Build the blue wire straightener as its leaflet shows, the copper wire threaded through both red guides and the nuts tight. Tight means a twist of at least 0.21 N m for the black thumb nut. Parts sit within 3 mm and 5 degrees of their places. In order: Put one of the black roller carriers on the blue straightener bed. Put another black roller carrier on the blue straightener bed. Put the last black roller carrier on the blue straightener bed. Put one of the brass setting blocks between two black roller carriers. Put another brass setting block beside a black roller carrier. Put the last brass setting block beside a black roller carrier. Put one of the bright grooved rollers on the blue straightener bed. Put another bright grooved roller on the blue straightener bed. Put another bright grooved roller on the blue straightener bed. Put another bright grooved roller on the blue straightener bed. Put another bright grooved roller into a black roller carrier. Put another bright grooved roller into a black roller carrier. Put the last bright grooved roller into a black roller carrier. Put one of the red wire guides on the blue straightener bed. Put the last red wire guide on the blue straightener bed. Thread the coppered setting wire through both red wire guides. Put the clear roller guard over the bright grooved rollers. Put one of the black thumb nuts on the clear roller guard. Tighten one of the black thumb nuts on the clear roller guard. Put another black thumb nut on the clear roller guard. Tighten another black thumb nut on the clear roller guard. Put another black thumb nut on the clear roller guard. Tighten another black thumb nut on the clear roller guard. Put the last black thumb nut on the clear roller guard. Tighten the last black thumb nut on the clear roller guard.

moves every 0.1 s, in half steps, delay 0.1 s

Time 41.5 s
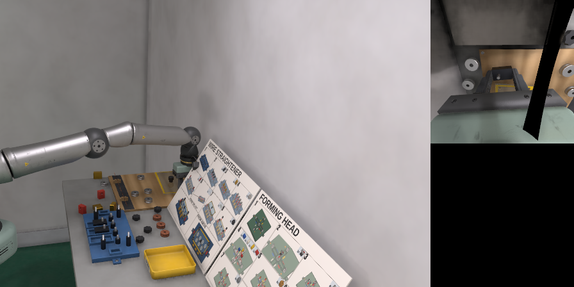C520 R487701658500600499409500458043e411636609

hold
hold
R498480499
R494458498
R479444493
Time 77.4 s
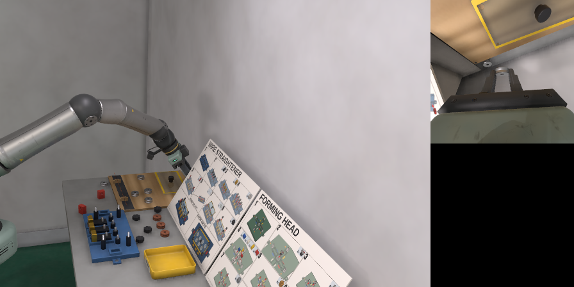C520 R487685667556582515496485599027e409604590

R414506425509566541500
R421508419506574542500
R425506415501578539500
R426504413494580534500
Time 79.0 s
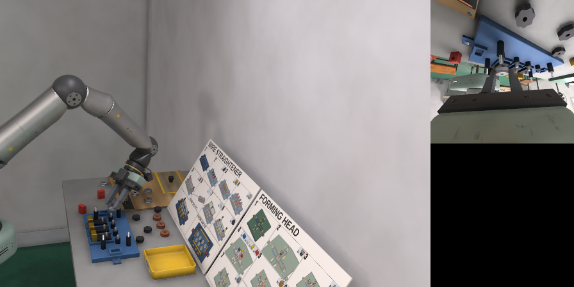C520 R426689601456572446580504440027e400588583

hold
hold
hold
hold
R498504499e505504493
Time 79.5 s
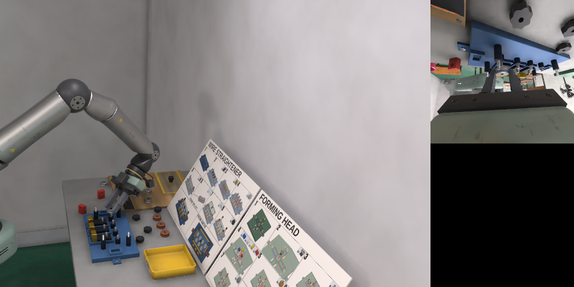C520 R426691600454570445576500435027e402592586

R498508499
R500508500
R500508500
R500510500
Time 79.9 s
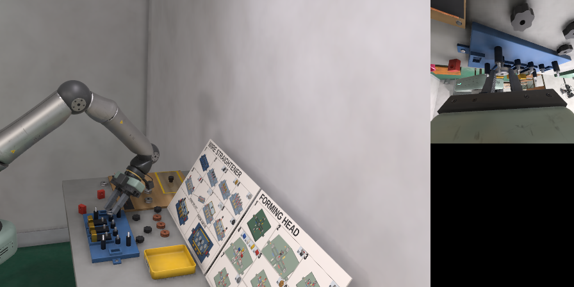C520 R425693600454570445576500436027e403592585

R500510500
R500508500
R500508500
R500510500
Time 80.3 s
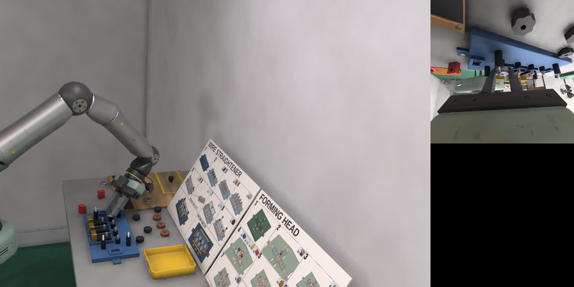C520 R425695600454570445576500436027e404594586

R500508500
R500504500
hold
hold
R500500500
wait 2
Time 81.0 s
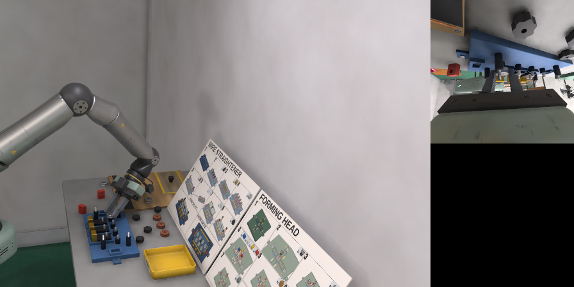C520 R425696600454570445576500436027e404594586

hold
R500500500500500500515
R500500500500500500510
hold
hold
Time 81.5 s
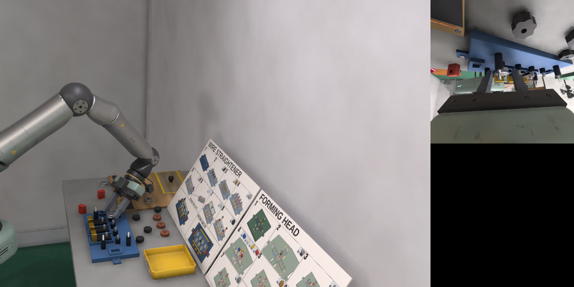C520 R425696600454570445576500436037e404594586

R502496501504496500500
R506484507512486498500
R515478517520474498500
R531486539529458497500
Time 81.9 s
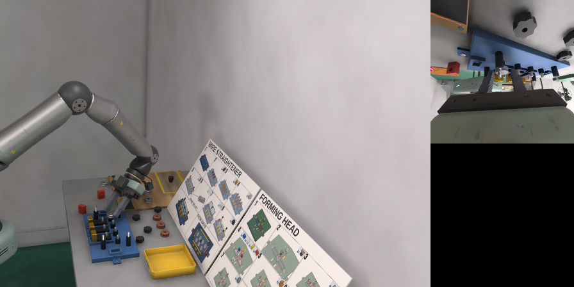C520 R426694601457572446580502439037e403592585

R546496560535444495500
R558500579535432493500
R567502589532424490500
R570504592528420486500e499504513
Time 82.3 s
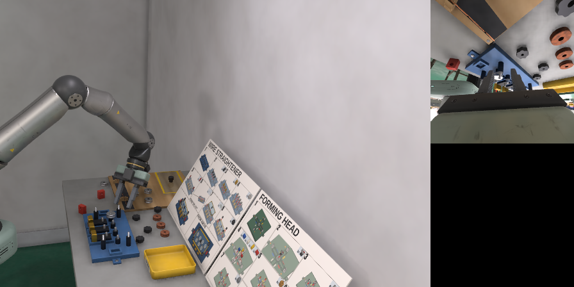C520 R436692613481586453597510478037e400589585

R570504592520418482500
R570502592512416481500
R569500594505416478500
R569498594498418473500
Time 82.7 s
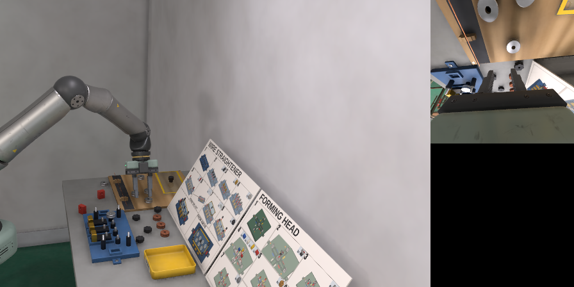C520 R451693634517592466591498540037e400590589

R571496590489420469500
R575496581482422466500e499524539
R582496569479430467500
R594496550480448474500
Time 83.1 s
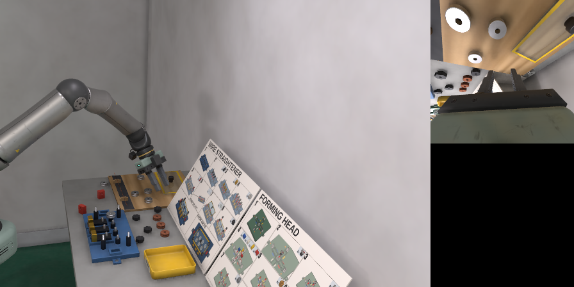C520 R467692653553583481549488586037e399595598

R606498531484464480500
R618500508489476485500
R616500492491482485500
R598506489492486488500e533552494
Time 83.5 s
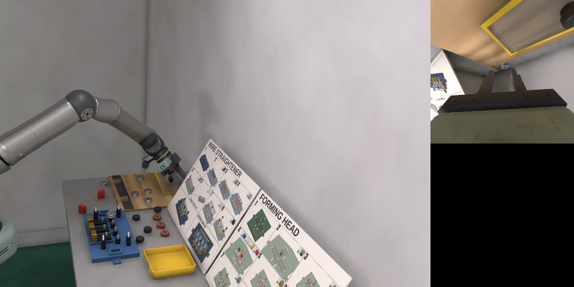C520 R486691661568573489521495598037e403605602

R571514491495490491500
R540526493496492494500
R519528497496494494500
hold
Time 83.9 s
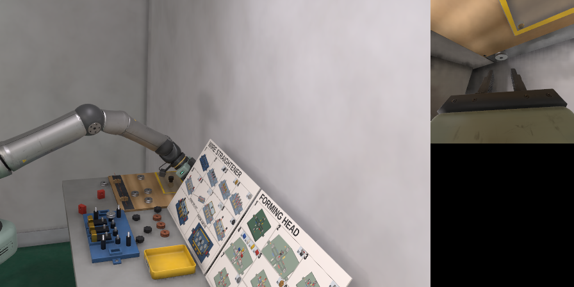C520 R506694659574567493510499599037e409615602

hold
hold
R500502500
hold
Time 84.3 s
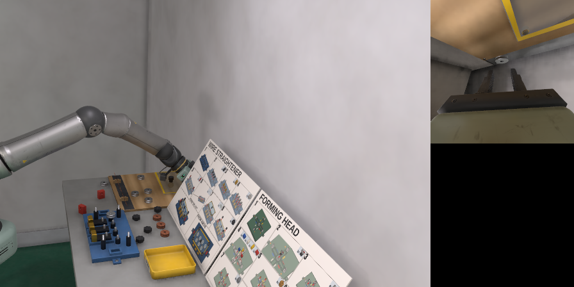C520 R506696659575565493509500600037e409616603

hold
R500508500
R499520502
R499526502
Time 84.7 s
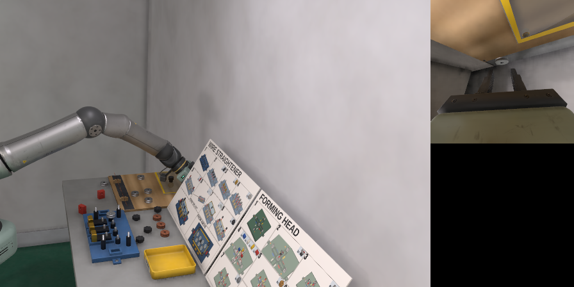C520 R506698659575565493509500600037e409617603

R499526502
R502522501
R500518500
hold
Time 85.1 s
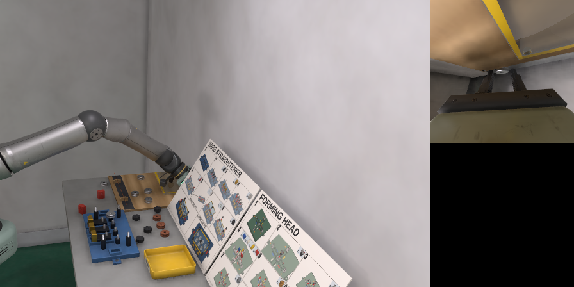C520 R506703659575565493509500600037e410620604

R500502500
R500500500500500500478
hold
hold
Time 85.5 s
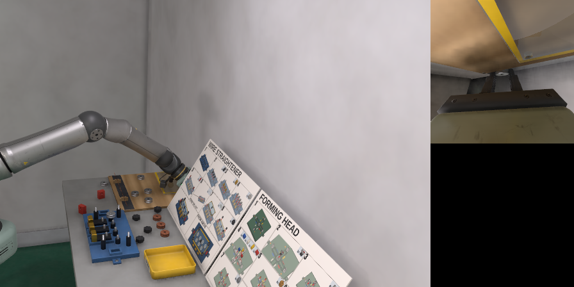C520 R506704659575565493509500600027e410621605

hold
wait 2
R500478500501502503500
R494456500503504503500
R477438497504510506500
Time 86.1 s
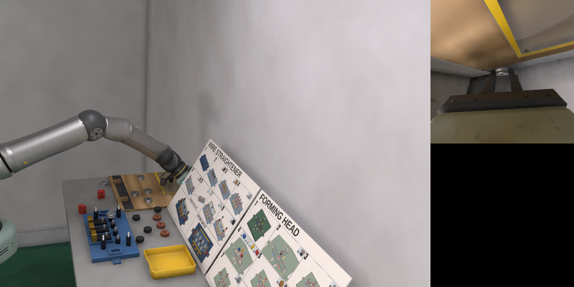C520 R506702660575566493510500600027e410620604

R455436494505516509500
R421454491506520511500e476438484
R397478483506522511500
R385494465507530514500
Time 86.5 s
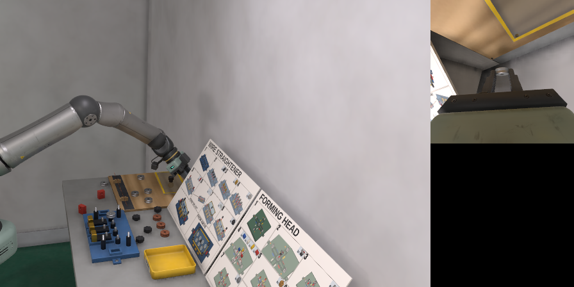C520 R493689658569571487522496597027e406608601

R382500444508540518500
R393504419507554520500
R406506398506566522500e489462465
R415504387501570518500e494470463
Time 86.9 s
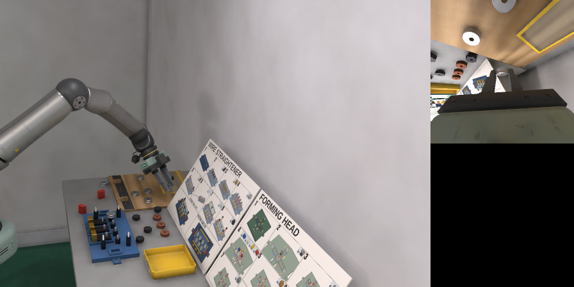C520 R469689643552580471554495584027e398594597

R417502381496572514500e492472466
R419500384492572510500
R419500384487572505500
R419498384480570502500
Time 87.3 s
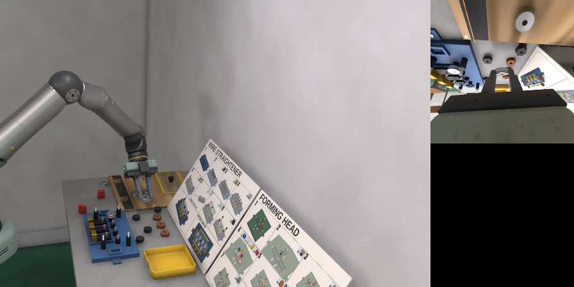C520 R451689618523583449590502544027e396587589

R420496386477566499500
R429496399476560496500e500494485
R442500415474550494500e506502490
R463510443478536495500
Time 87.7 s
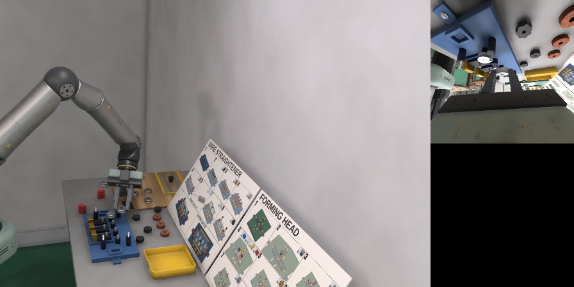C520 R434689595496572431600503498027e394583586

R479516472484524498500
R493514491492512499500
R499504497
R499500497
